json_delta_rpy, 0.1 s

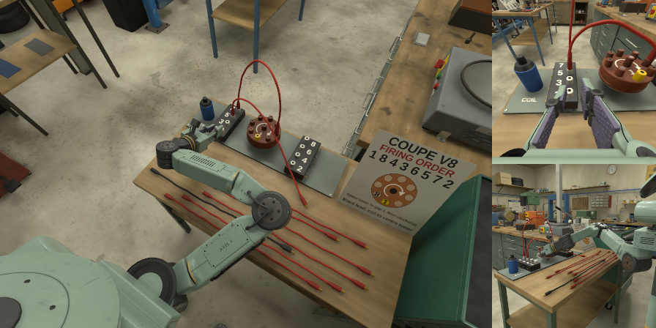R 747 201 123, 89 -1 -45, -1 -100 1, 24. Base. Camera 320 -214 851, 42 27 -86, 53 -85 -1

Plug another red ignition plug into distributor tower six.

{"arm": {"position": {"x": -4.6, "y": -26.1, "z": 3.3}, "rotation": {"roll": -0.4, "pitch": 5.9, "yaw": 2.6}, "grip": 0.22}}
